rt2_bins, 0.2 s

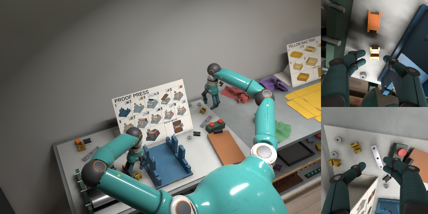R 579 -378 128, 0 0 -100, -100 -5 0, 40, tips 0 -29 146, 12 28 147, -12 28 147. L 446 196 65, 0 0 -100, 19 -98 0, 40, tips 0 29 145, 12 -28 146, -12 -28 147. Base. Camera -364 603 1177, 65 -44 -63, -56 -83 0

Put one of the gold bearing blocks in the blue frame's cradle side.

0 156 121 113 129 129 161 175 128 128 128 128 128 128 128 128 128 130 129 109 128 128 132 209 128 119 128 128 138 128 128 138 128 128 128 128
